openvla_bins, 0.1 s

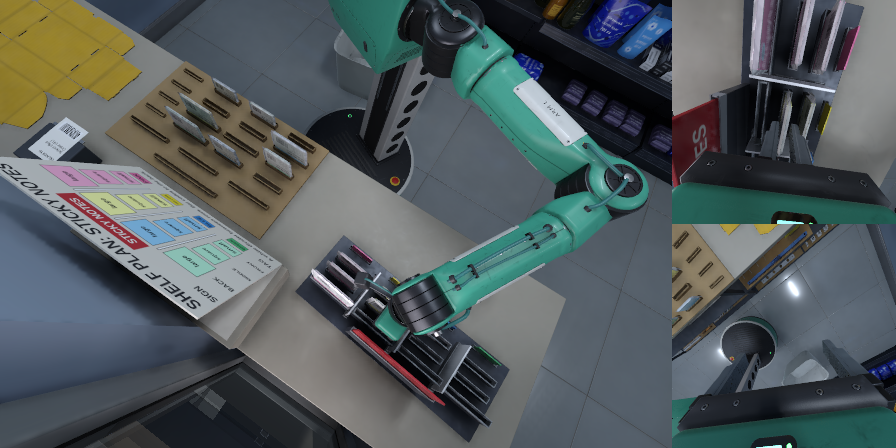R -377 -810 724, -7 32 94, -51 -83 24, 110. L 115 188 680, -8 32 95, 64 -71 29, 16. Base. Camera 795, 8 -32 -94

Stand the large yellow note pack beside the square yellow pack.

128 128 128 128 128 128 255 126 121 118 128 128 128 37 128 128 128
